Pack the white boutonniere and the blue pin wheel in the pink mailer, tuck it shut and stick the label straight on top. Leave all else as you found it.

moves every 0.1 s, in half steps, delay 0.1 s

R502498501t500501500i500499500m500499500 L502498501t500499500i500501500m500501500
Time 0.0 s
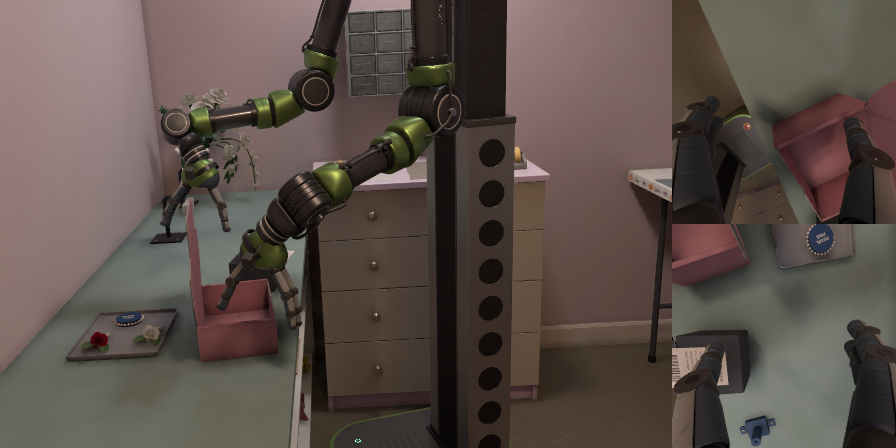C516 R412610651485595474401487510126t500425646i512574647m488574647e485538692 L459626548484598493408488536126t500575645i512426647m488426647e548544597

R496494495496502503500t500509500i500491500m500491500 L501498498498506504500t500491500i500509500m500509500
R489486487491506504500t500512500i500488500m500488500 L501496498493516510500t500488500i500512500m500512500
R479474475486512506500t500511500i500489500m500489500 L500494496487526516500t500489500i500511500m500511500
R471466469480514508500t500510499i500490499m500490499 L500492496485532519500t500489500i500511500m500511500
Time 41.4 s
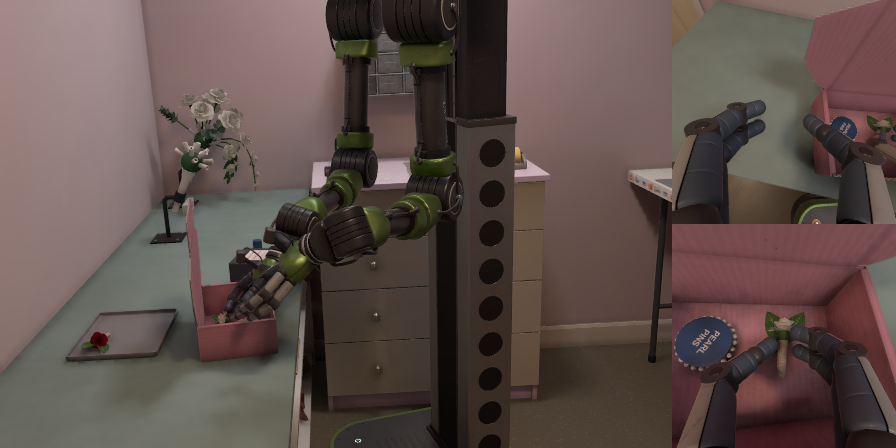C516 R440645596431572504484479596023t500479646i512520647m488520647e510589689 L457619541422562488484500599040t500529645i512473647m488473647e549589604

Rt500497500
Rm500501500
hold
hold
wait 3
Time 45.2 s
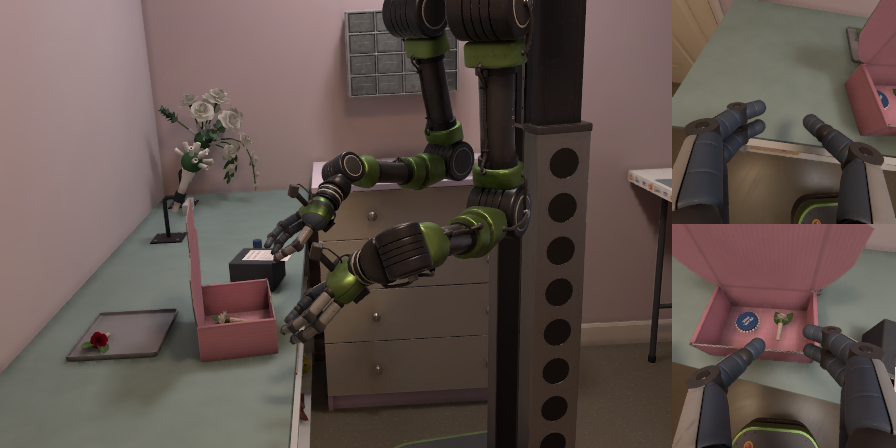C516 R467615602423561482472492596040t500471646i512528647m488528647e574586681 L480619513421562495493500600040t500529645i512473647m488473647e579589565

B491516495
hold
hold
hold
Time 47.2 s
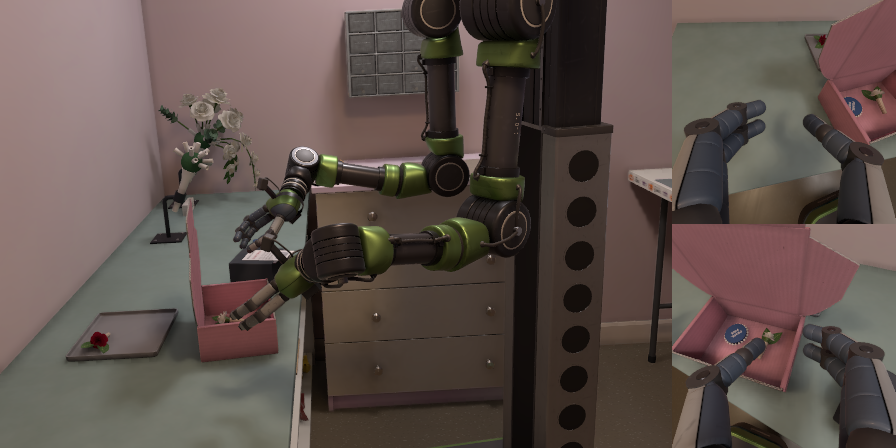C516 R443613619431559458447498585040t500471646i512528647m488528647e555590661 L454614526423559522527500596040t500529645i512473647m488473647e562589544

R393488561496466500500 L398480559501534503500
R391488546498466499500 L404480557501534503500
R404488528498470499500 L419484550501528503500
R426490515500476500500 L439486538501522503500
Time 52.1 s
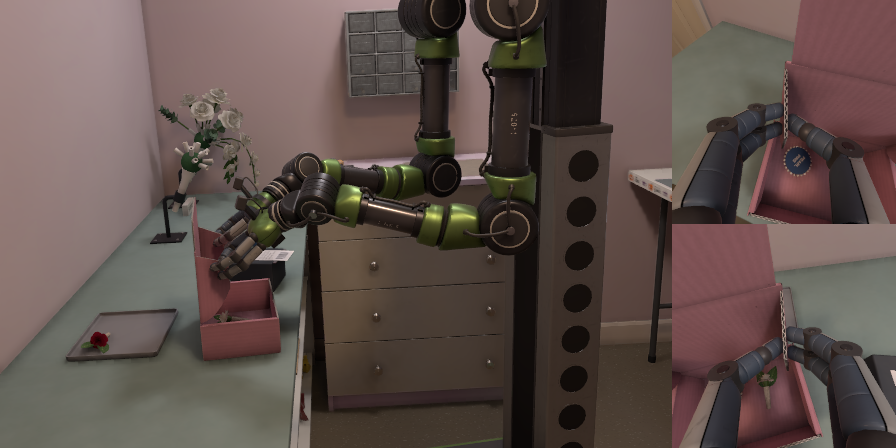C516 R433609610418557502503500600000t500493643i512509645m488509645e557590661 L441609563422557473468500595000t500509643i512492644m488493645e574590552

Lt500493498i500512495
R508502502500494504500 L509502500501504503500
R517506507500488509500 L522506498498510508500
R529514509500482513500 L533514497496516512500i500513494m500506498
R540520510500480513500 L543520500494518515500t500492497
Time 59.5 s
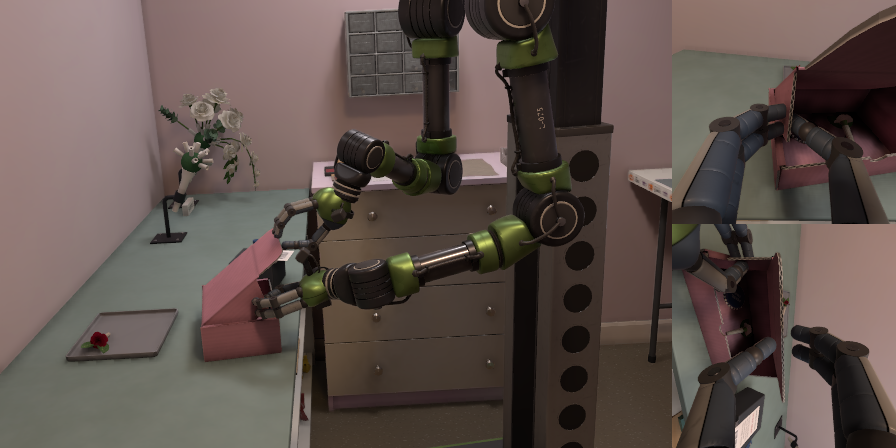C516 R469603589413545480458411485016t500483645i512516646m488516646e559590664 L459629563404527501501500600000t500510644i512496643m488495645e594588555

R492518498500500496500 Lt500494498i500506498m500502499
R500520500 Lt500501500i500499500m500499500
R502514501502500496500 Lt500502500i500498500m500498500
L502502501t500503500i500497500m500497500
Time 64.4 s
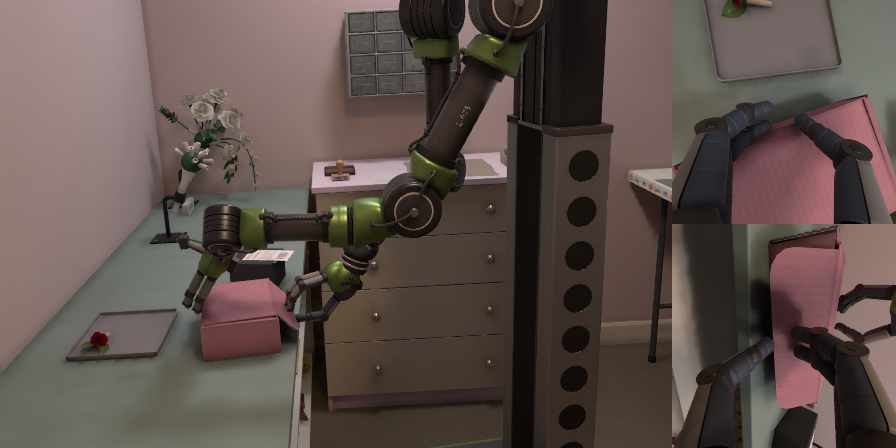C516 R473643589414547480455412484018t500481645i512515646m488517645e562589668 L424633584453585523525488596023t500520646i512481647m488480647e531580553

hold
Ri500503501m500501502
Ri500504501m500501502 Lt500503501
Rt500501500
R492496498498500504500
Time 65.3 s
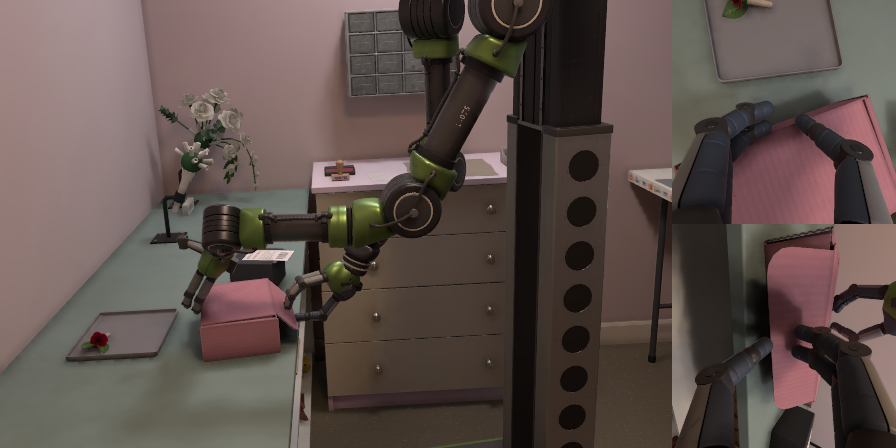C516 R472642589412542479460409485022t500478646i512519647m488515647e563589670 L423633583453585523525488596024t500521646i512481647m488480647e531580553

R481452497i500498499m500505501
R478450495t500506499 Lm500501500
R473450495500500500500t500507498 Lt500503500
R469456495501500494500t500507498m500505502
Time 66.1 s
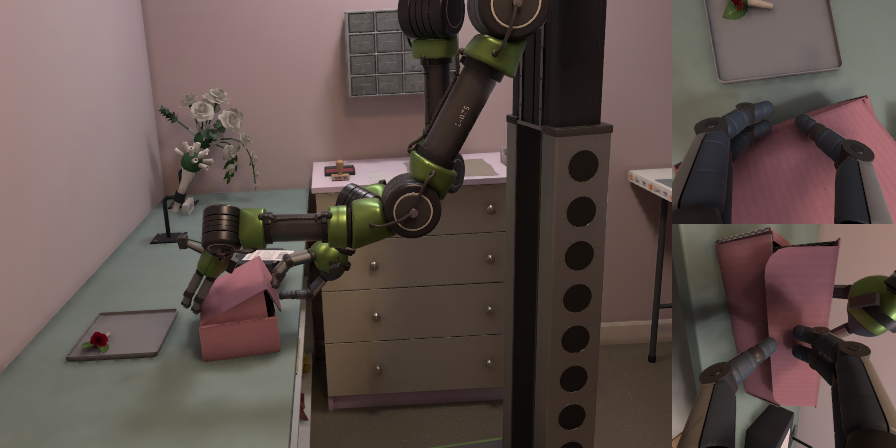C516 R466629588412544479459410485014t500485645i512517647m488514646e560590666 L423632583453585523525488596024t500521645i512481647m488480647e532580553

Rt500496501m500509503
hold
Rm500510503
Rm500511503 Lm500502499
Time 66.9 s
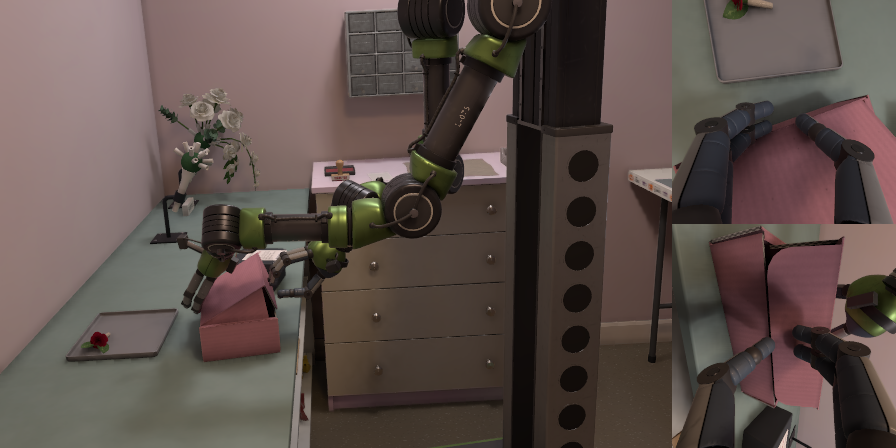C516 R466628588413544479458410485019t500482645i512517647m488518647e560590666 L424632583453585523525488596024t500521645i512481647m488480646e532580553

R486490497
hold
Rm500507502
R496496498
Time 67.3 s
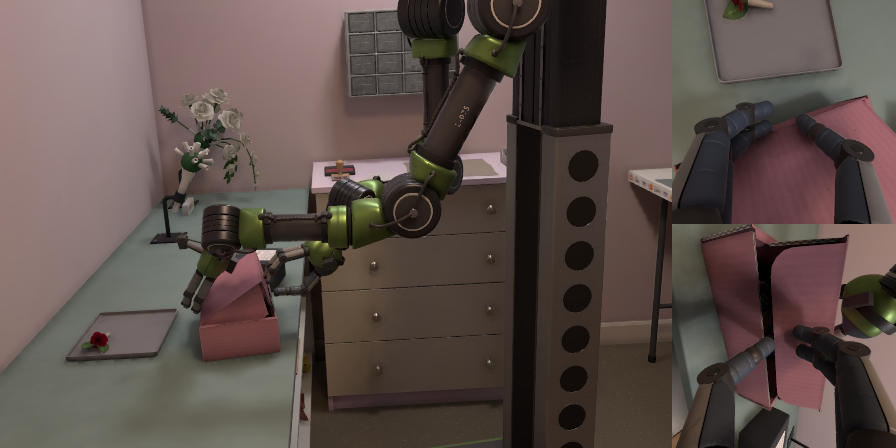C516 R464627588412544479459410485020t500482645i512517647m488520646e560590664 L424632583453585523525488596024t500521645i512481647m488480647e532580553

hold
Rm500506503
R496498498m500505503
R498504499502498496500
R503512499501498494500m500505502 Lm500500499
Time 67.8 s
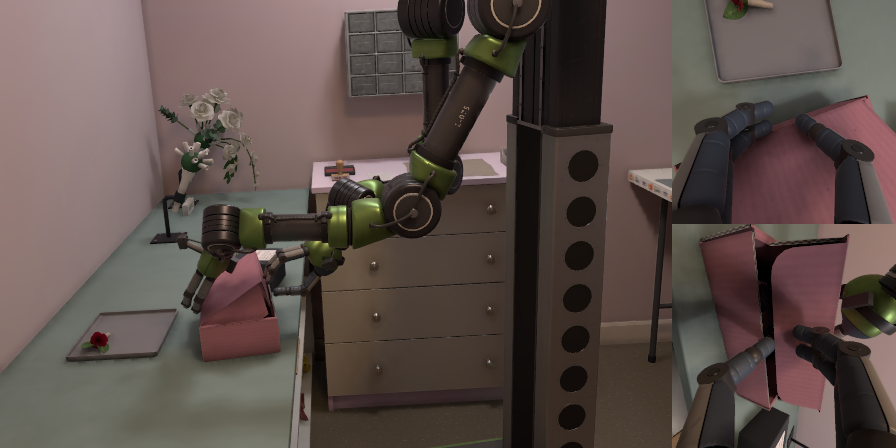C516 R464627588412544479459410485020t500482645i512517647m488519647e559590664 L424632583453585523525488596024t500521645i512481647m488480647e532580553

R504520500502498492500m500504502
R507526499502500492500
R506526501501500494500m500501500
R506526501501500494500m500499500 Lm500501500
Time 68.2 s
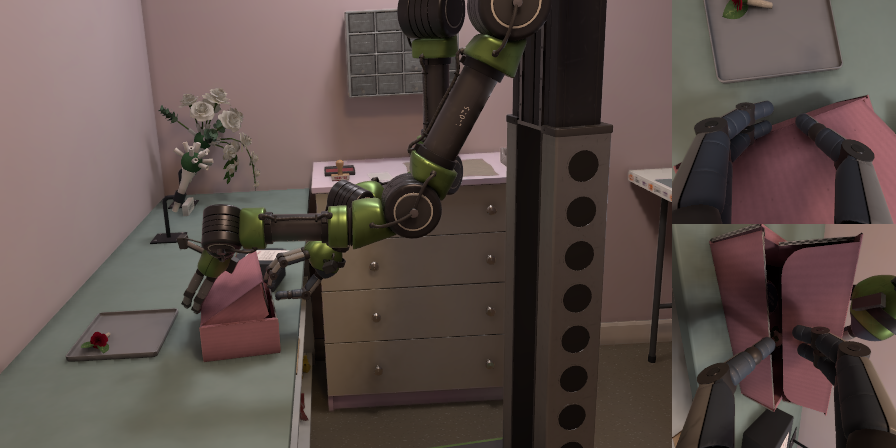C516 R465631588414547480455412484021t500482645i512517647m488522649e559590664 L424632583453585523525488596024t500521645i512481647m488480646e532580553

R506526501m500499499
R506524501500500496500m500499499
R504516500m500499499
R503508499m500499500
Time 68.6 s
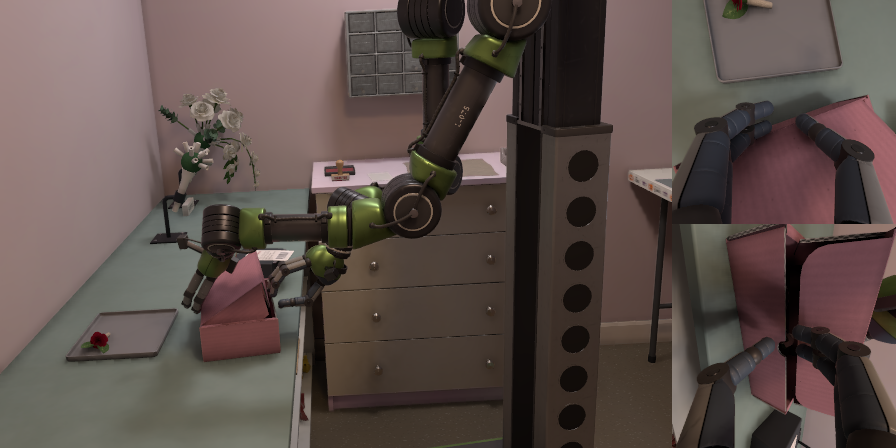C516 R466635588415549480453413484020t500482645i512517647m488520647e559590664 L424632583453585523525488596024t500521645i512481647m488480646e532580553

Rm500499500 Lm500500501
hold
hold
Rm500500501 L504502502511492497500t500513501i500491500m500491500
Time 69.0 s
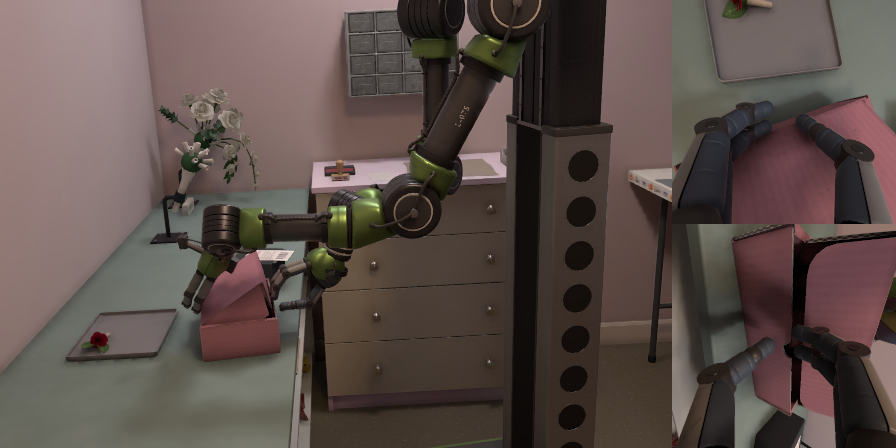C516 R466636588416550480453413484019t500482645i512517647m488518646e559590664 L424632583453585523525488596024t500521645i512481647m488480647e532580553

L501500503521486495500t500524500i500483500m500483499
Rm500501501 L503500504526488494500t500526500i500484500
L503498504524498497500t500521499
L503496504522510501500t500506499m500496500
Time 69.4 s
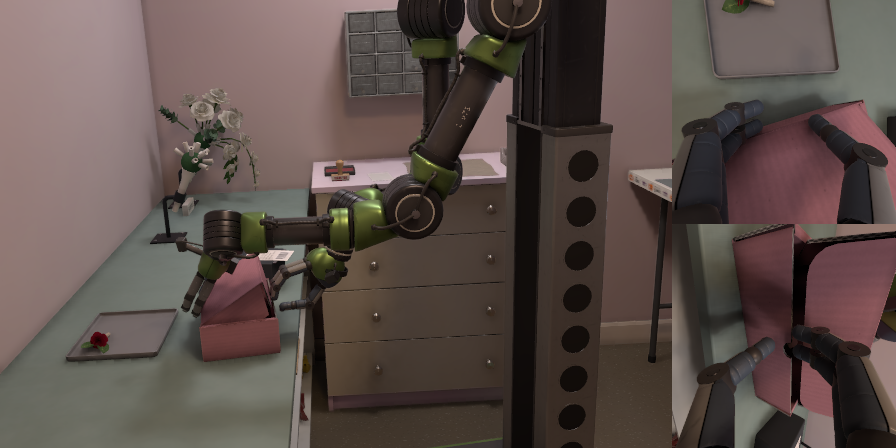C516 R466636588416550480452413484018t500482645i512517647m488516647e559590664 L424633584454584529519477596061t500543646i512466647m488465646e532580551

L505494503519518503500t500494500m500498500
Rm500502501 L508494502519526503500t500491500
Rm500503501 L510494503516528504500t500492500
L511494501516530504500
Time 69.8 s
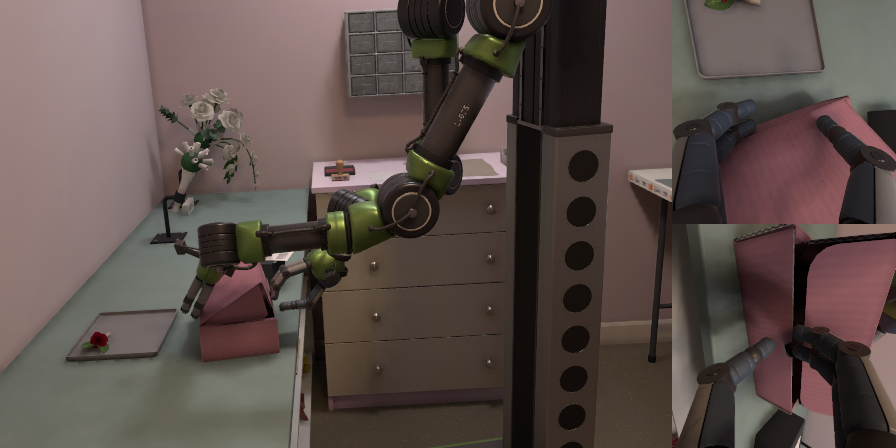C516 R466636588416550480452413484018t500482645i512517647m488516647e559590664 L425632585457579543529467590061t500541645i512463647m488463646e528578549

L512492502513530505500
L512492502511532506500
Rm500503500 L512494502507530508500
L512498502503522515500
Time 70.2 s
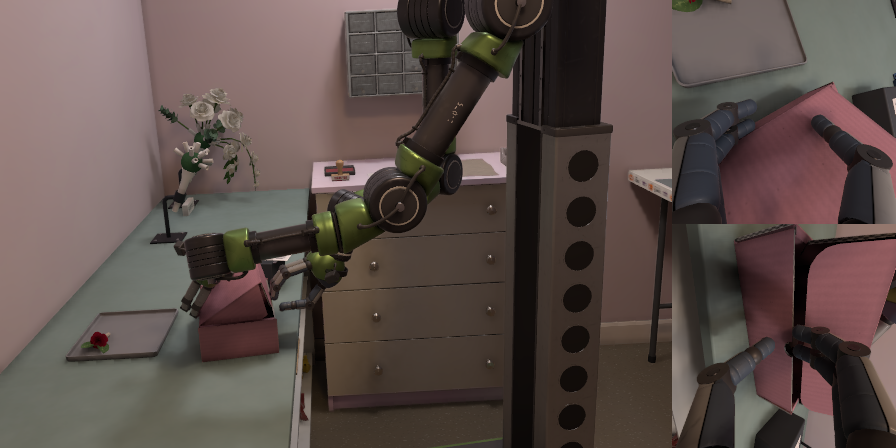C516 R466636588416550480452413484019t500482645i512517647m488517647e559590664 L426631585463575556545462581059t500538645i512463647m488461646e522574547

L514502503499512522500m500503500
Rm500503501 L514504503496504529500
Rm500504501 L517510502494502533500
R504498500 L517512502491502534500
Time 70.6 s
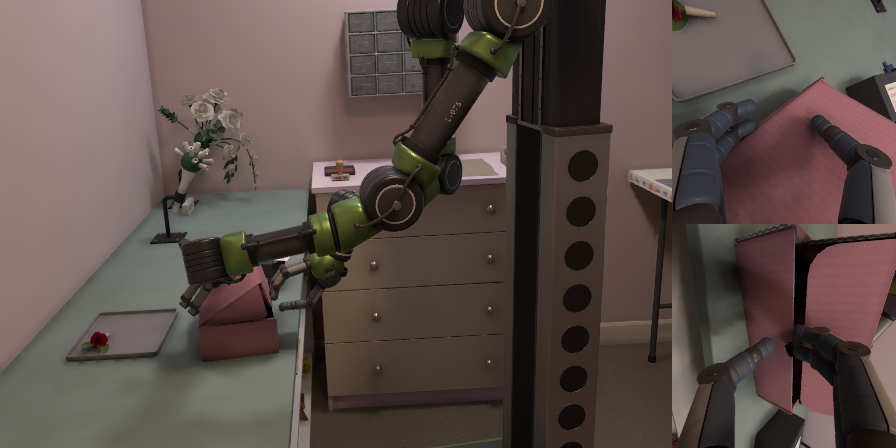C516 R466636588416550480452414484018t500482645i512517647m488516646e559590664 L427630585458569559555468577057t500537645i512463647m488463647e526576547

R506498501 L517516502492502532500t500501501
Rm500505502 L514514503492500523500
L512516502t500502501
Rm500502501
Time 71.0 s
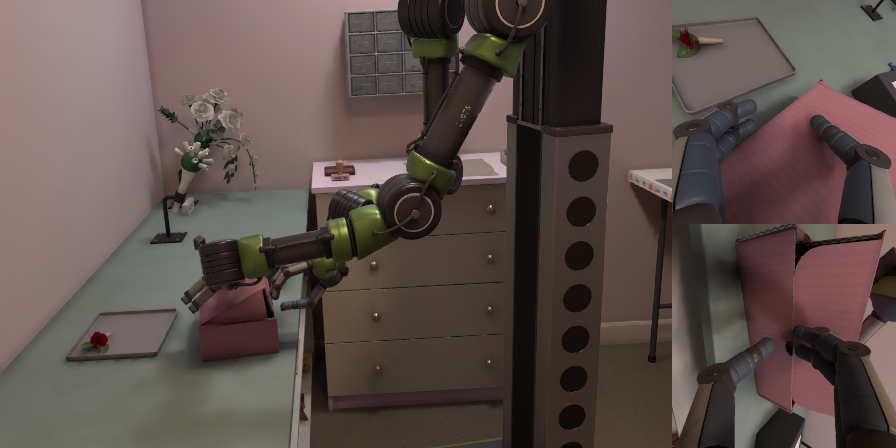C516 R467636588416550480452413484020t500482645i512517647m488519647e559590664 L428630585446562557559480578056t500537645i512463647m488463647e532580548

hold
Rm500501500
Rm500500501
R498500499 Lt500503500
R496500500m500499500
R494500499
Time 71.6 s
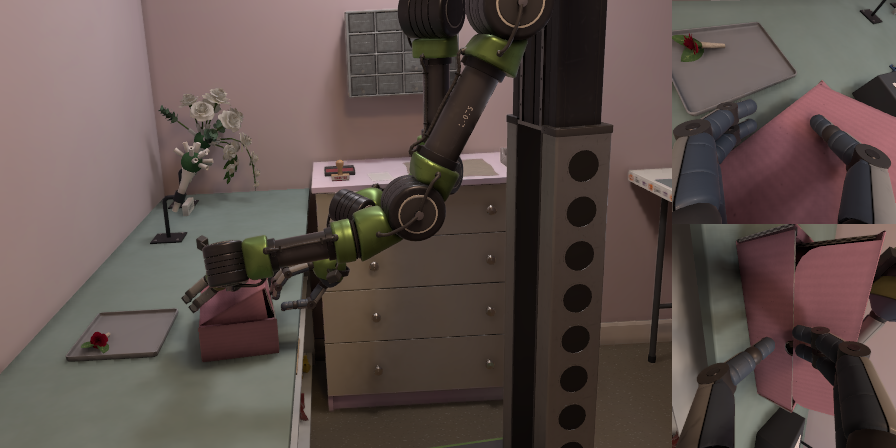C516 R467636588416550480453413484020t500482645i512517647m488519647e559590664 L428630585445561557559480578057t500537645i512463647m488463647e532580548

R491500500 Lt500503501
Lt500504501
Rm500501501
hold
hold
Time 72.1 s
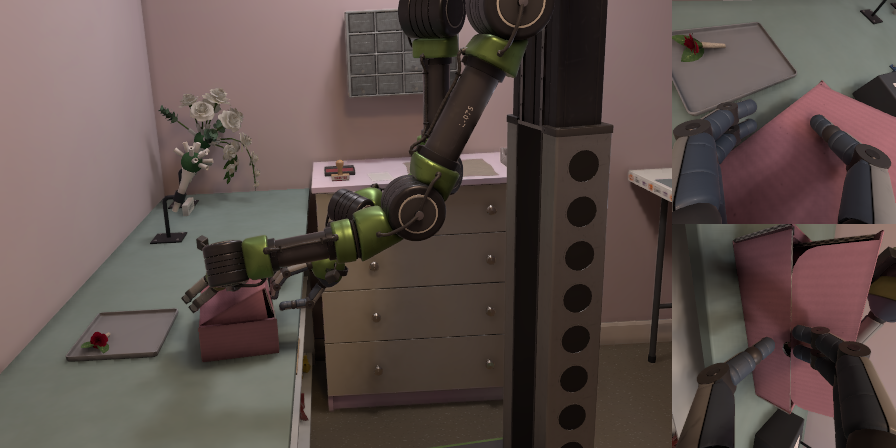C516 R466635588416550480453413484018t500482645i512517647m488516646e559590664 L428630585445561557559480578057t500537645i512463647m488463647e532580548

R496502500 L508514502497504489500
R493502501 L506512501497504480500t500504501
R491504500m500503502 L505512503499504477500
R491504500 L505510503498502483500t500505501
Rm500505502 L508508502497502494500t500505500
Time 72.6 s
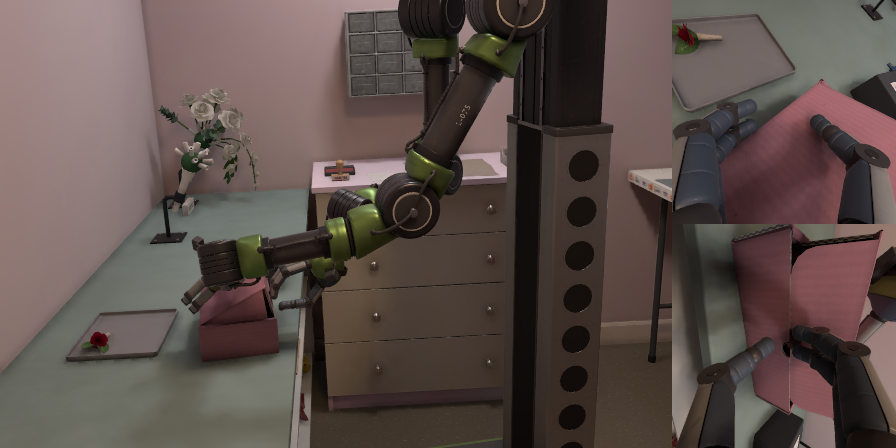C516 R465636588416550480453413484018t500482645i512517646m488515646e559590663 L428630585452566558558474577057t500538646i512463647m488463647e528578548

R497498501 L510508503494500506500
Rm500506502 L512510504494500515500
L513510505494500520500
Rm500507502 L512512504494502515500
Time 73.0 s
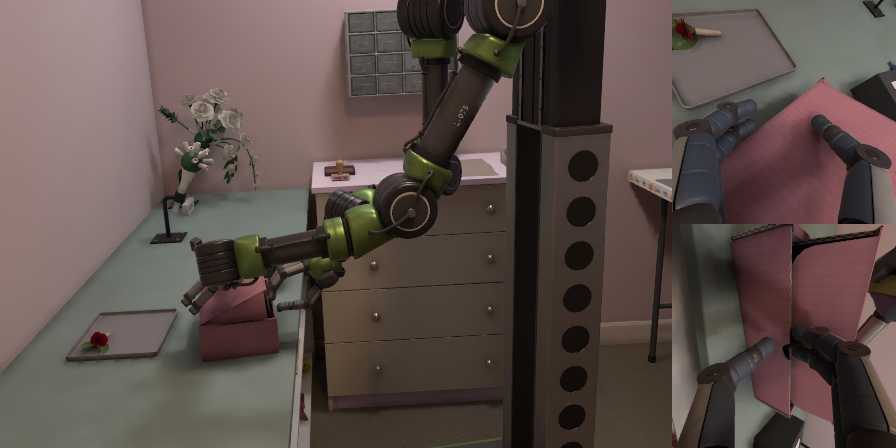C516 R465636588416550480452414484018t500482645i512517646m488515646e558590663 L428631585449564557558477578058t500538646i512463647m488463647e530579548

Lt500504500
Rm500508502
hold
Rm500509503
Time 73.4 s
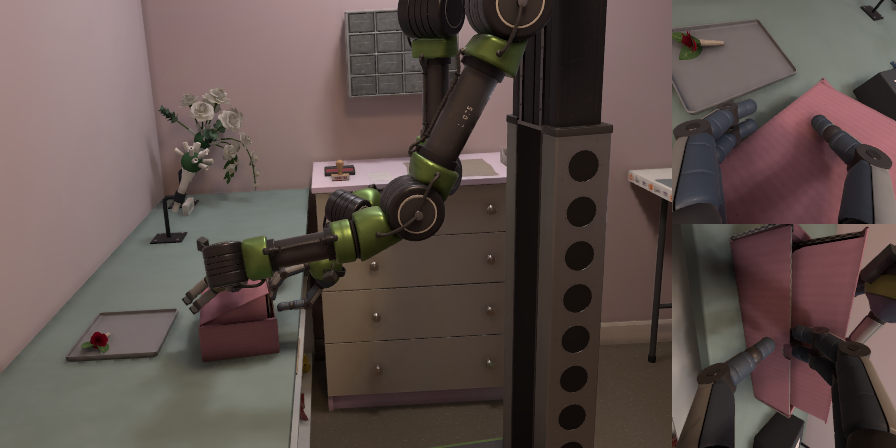C516 R465636588416550480452414484018t500482645i512517646m488515646e558590663 L428631585446562557560480578058t500539645i512463647m488463647e532580548

hold
R505496503501500498500m500510503
R516490504503500495500
R525480509503500490500t500492500i500508500m500518501
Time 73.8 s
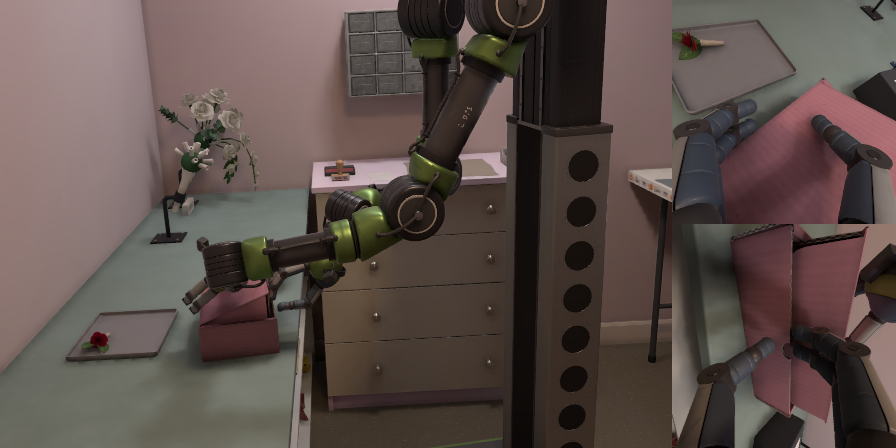C516 R466636588416551480451414484019t500482645i512517646m488518647e559590663 L428631585446562557560480578058t500539645i512463647m488463647e531580548

R524470510504500488500t500489500i500511500m500521500 Lt500503501
R517460511503500490500m500520499
R508452511502500492500m500506499
R496448512502500492500m500495499
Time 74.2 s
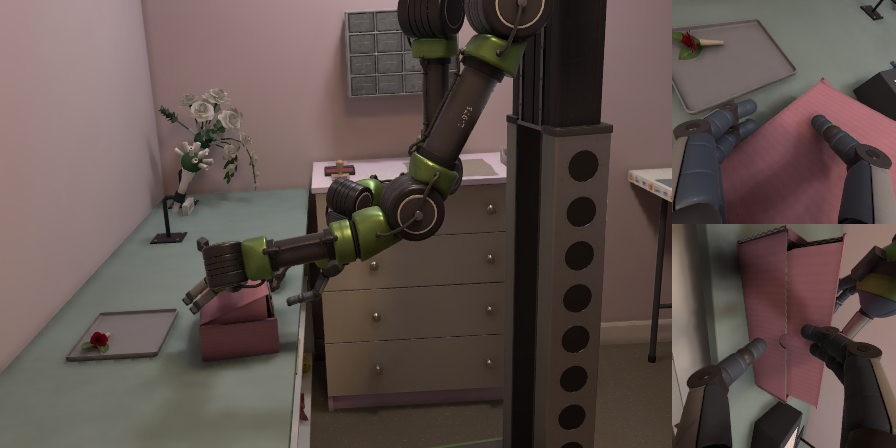C516 R469631590419556481447417482043t500472645i512527647m488537647e559590664 L428631585446562557560480578058t500538646i512463647m488463647e532580548

R481448510503500490500m500491500
R468458510502500488500m500492500
R457472509503500486500 Lt500502500
R459494510504500484500
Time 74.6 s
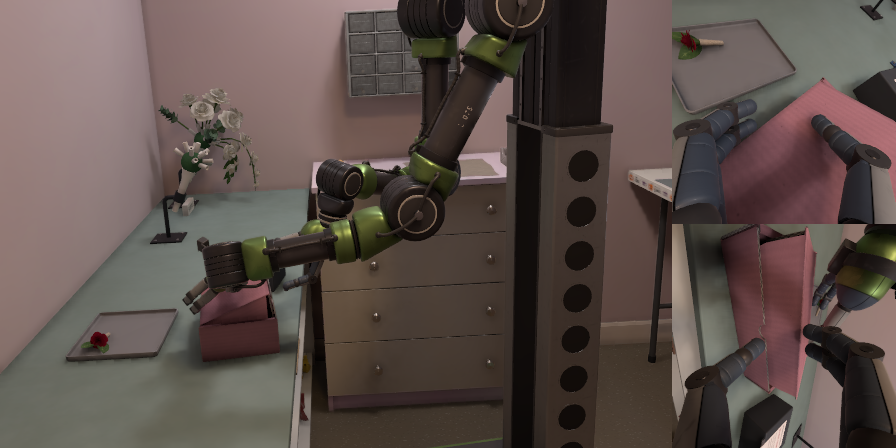C516 R465623591423561482442421481041t500471645i512528647m488529647e557590661 L428631585446562557560480578058t500539646i512463647m488463647e532580548

R470514509506500480500
R486530509505502482500
R499536506503500486500
R509542505
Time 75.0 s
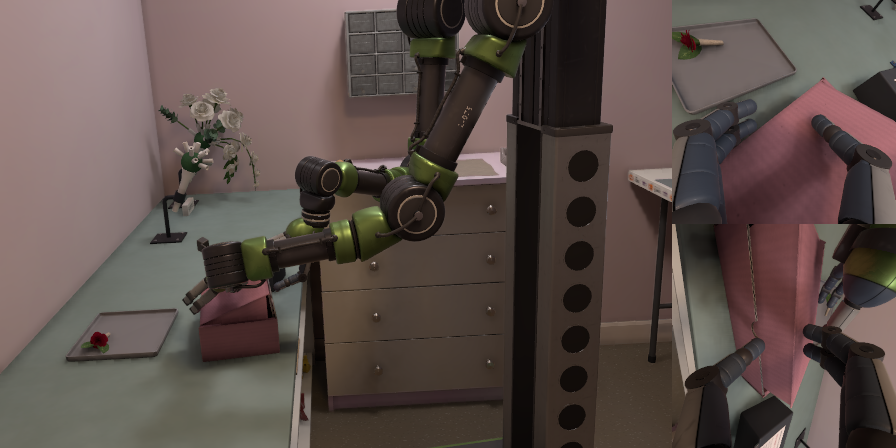C516 R461627593430569484434428479041t500471645i512529647m488528647e551589656 L428631585446562557560480578058t500539646i512463647m488463647e532580548

R514544503500500496500
R516548504 Lt500501500
R514550503i500498500
R511548501501500503500i500497500 Lt500499500m500501500
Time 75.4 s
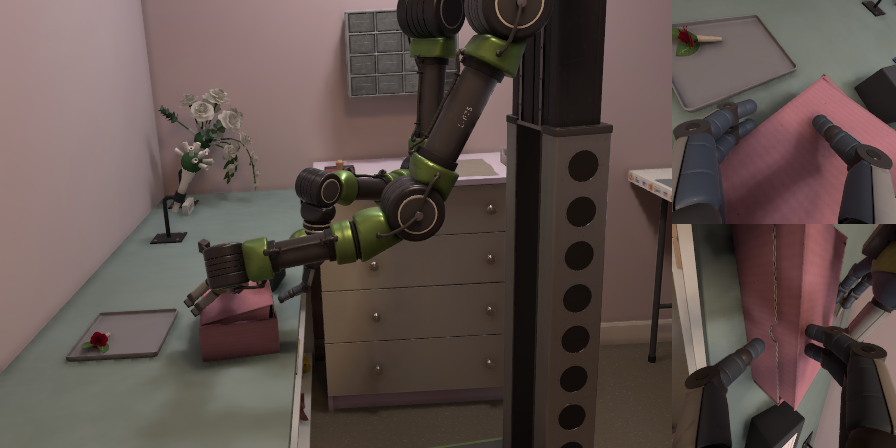C516 R463634593431570484433429479042t500471645i512530647m488529647e552590657 L429632586447563557560481578060t500540646i512463647m488462647e532580548

R508542502
R506530501i500496500m500497499 Lt500498500
Ri500495500 Lt500499500
R504508502i500494499
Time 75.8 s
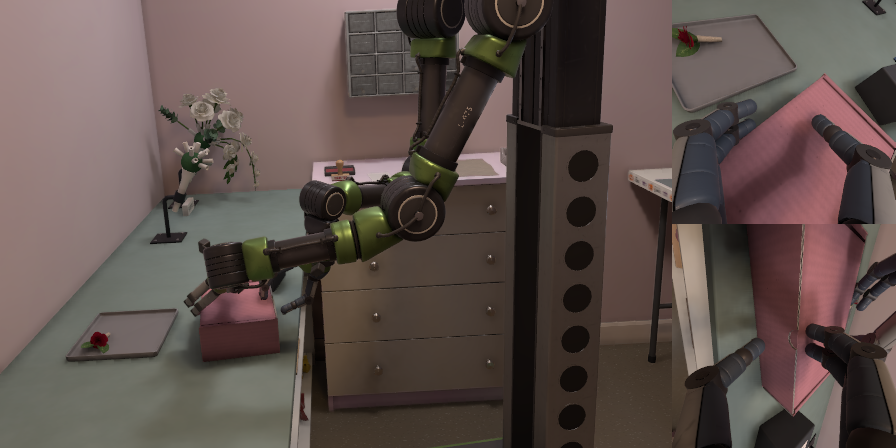C516 R463639593430569484434428479043t500471645i512531647m488530647e553590658 L429632586447563556560482578059t500538646i512463647m488462647e532580548

Rm500496499 Lm500502500
Ri500493499
Ri500492499
R504500502 L502496501
R507490504i500491498m500495499 L498482499m500502500
R510478510500500500500 L497466496500498500500t500496500i500504500m500501500
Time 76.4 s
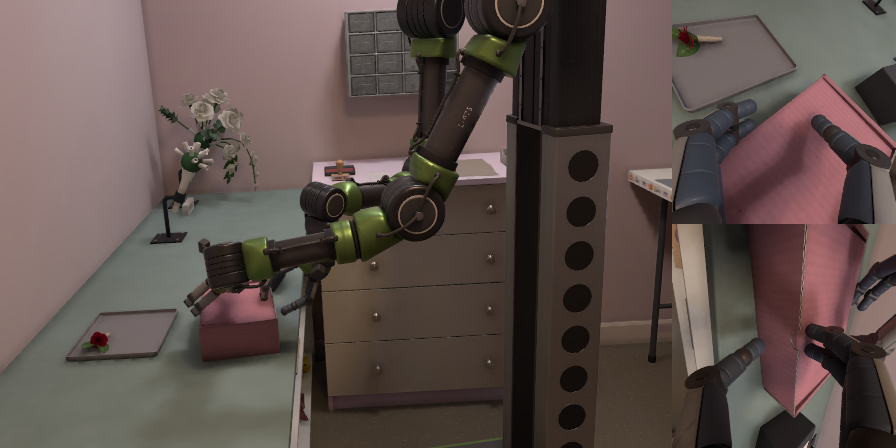C516 R463639593430569484434428479041t500471645i512530647m488528646e554590658 L429632586447563556560481578058t500538646i512463647m488463647e532580548

R515472535498506508500i500492498m500496500 L501458489499486493500t500488500i500512500
R518472564496512516500t500504500i500498500m500496501 L508458484499474486500t500488500i500512500m500499500
R523478594494518524500t500505500i500503501 L518466480498464478500t500487500i500512500
R525484611492520528500t500505500i500505501m500496500 L521470477499460477500t500487500i500512500
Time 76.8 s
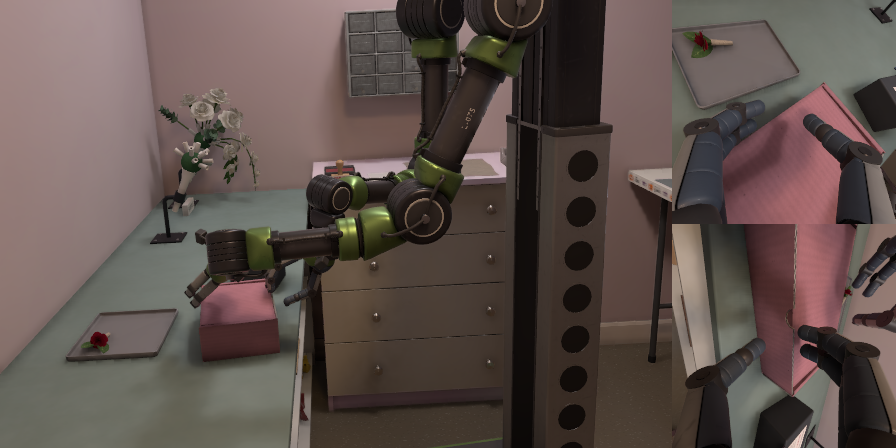C516 R466635602425564486437424484033t500474645i512524646m488523647e561590665 L429625583445567550550478584040t500526646i512475647m488463647e537582549

R525492620493522530500t500505500 L523478474500458475500t500488500i500512500
R523498623495522531500t500503499i500497500 L524482472500456475500t500494497i500505498m500508499
R523502623496522532500t500509497i500490498m500493498 L528486469500456475500t500497500i500503500m500503500
R523502623496522532500t500501500i500496500m500499500 L530486469500458475500t500498500i500503500m500511500
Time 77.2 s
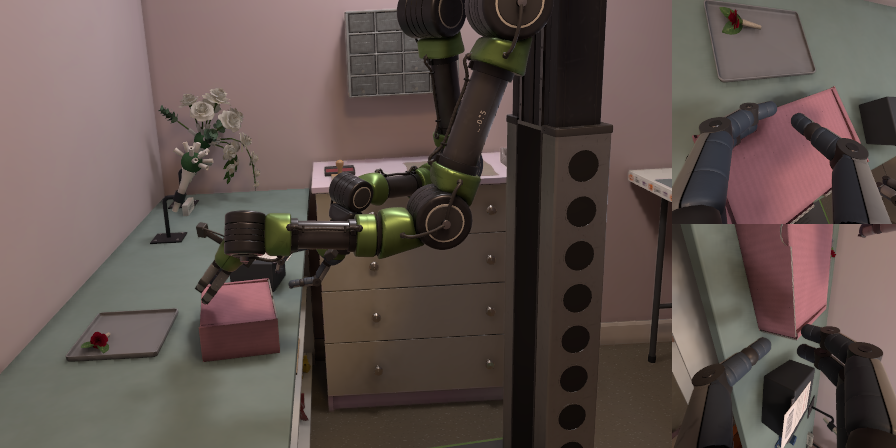C516 R469633619415552493448415493028t500478645i512525646m488521646e573587674 L433622579445575537528474593024t500516645i512484646m488466646e543585549

R524504624499524531500t500498501m500501501 L534488466501458473500m500511500
R524504624499524531500t500504499i500497499m500496499 L537490465502460474500m500512500
R523506623499524531500t500499501i500499501m500501501 L539494464502462474500m500512500
R518506616501524532500t500504499i500497500m500497499 L538498468501468478500m500511500
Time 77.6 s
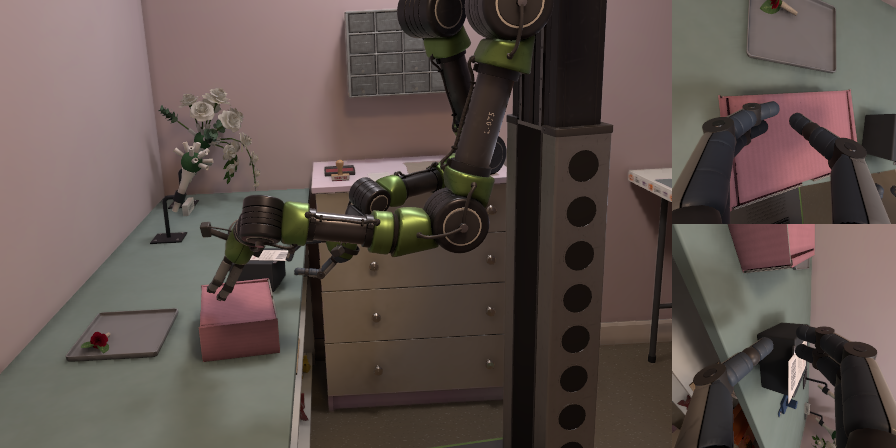C516 R472634640407536504464407500021t500481644i512520645m488518646e588582681 L438621573449582525501471596015t500514645i512487646m488477646e551587550

R507506592501524532500t500497501i500501501m500503501 L526498477501478485500t500491496i500507497m500505498
R497506564501522528500 L514498487t500499500i500500501m500502500
R493504535501514519500 Lt500497499i500502499m500502499
Lt500495498i500504498m500507498
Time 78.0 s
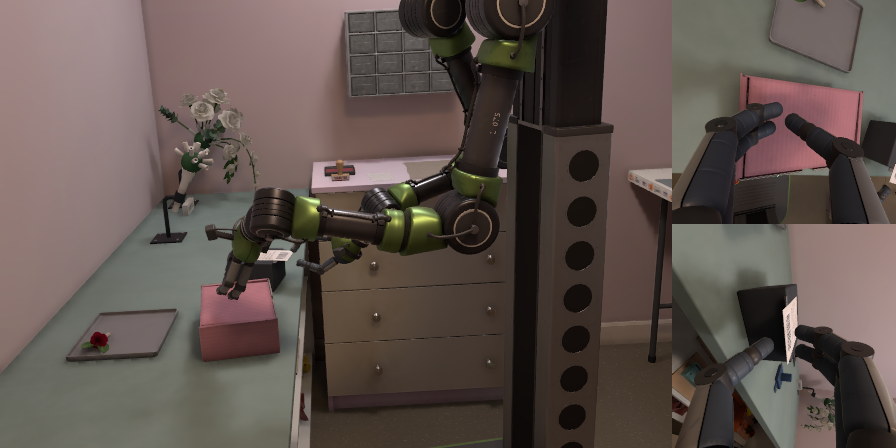C516 R473635656403519517481402503023t500479645i512520646m488519647e598578679 L442621569454586520487471595007t500511644i512489646m488484646e555588550

L502500501t500502501i500499500m500499500
R502500501 Lt500505502i500497501m500501501
hold
Lt500503501
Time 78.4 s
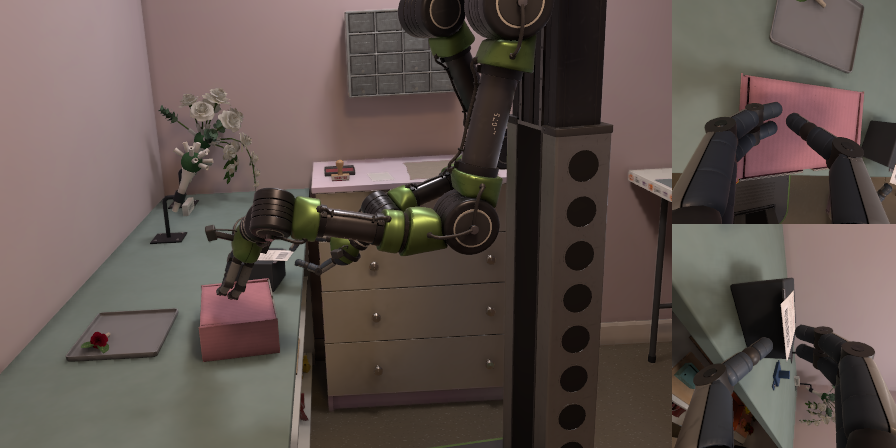C516 R472635656403518518483402503024t500479645i512520646m488520647e598578679 L442621569454586520487471595008t500512645i512489646m488486646e555588550

R497500501
R490500502
R482500504m500499500
R478500504t500504499i500497499m500497499
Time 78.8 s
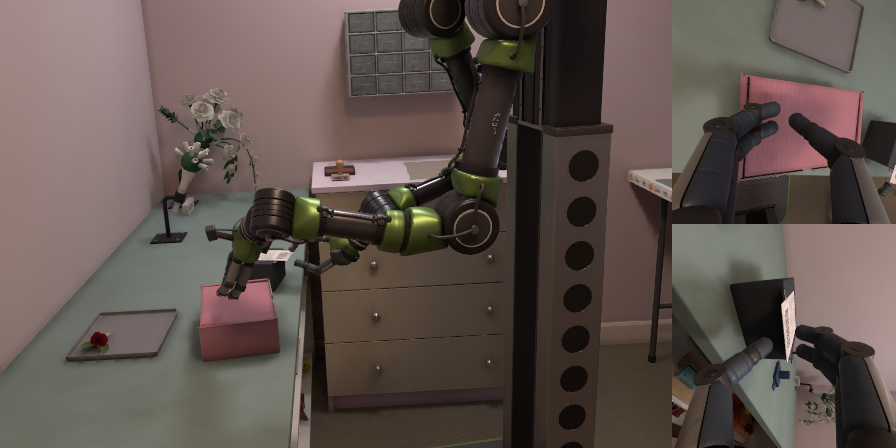C516 R471635657403518518482402503024t500479645i512520646m488520647e597579678 L442621569454586520487471595009t500514645i512488646m488487646e555588550

R478500504t500502500i500497500m500497500
R480500503t500504500i500496500m500495500
R486500501t500503501i500496501
Rt500499500i500501500m500499500
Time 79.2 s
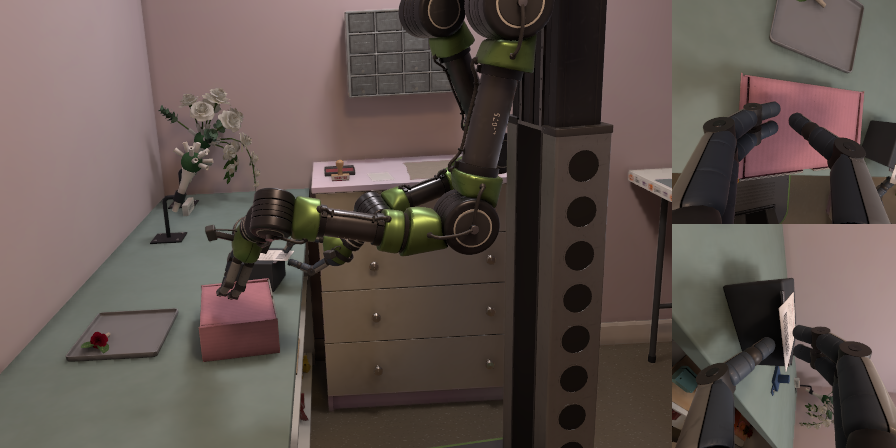C516 R467635657403518518483402503016t500483645i512517646m488515647e595580675 L442621569454586520487471595009t500514645i512488646m488487646e555588550

Rt500504499i500496499m500496499
Rt500502500i500498500m500499500
Rt500503499i500497499m500498499
Rt500501501i500498501m500498501
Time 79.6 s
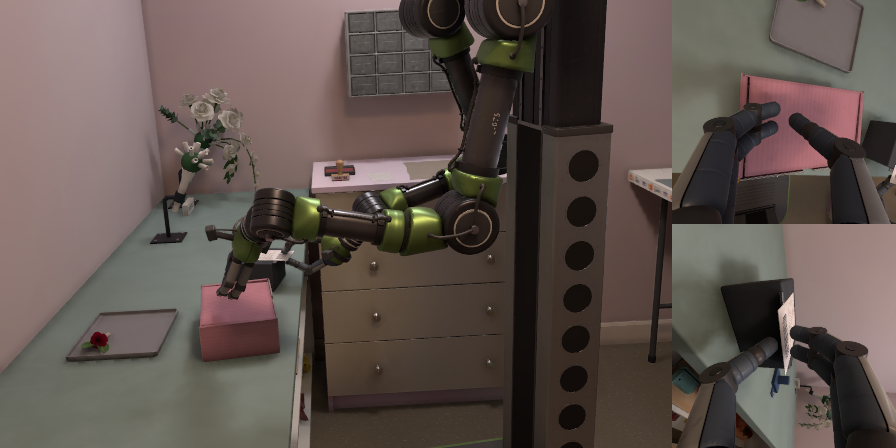C516 R467635657403518518483402503012t500485645i512514646m488513646e595581675 L442621569454586520487471595009t500514645i512488646m488487646e555588550

Rt500503501i500496501m500496501
Rt500503501i500496501
Rt500505500i500495500m500495500
Rt500505500i500494500m500494500
Rt500505500i500494500m500494500
